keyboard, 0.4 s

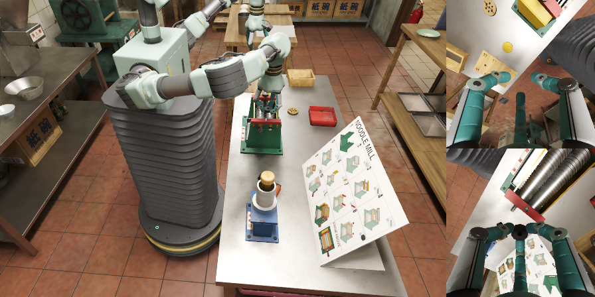R 156 614 861, 0 100 0, 100 0 8, 23, tips 0 -20 146, 16 9 145, -17 9 145. L 130 541 1229, 0 100 1, -46 1 -89, 40, tips 0 28 146, 24 -14 147, -24 -14 147. Base. Camera 853, -2 69 72, 100 3 0

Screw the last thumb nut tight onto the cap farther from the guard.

R> w2 x15 L> f1 w3 x1 B 0 1 0.0
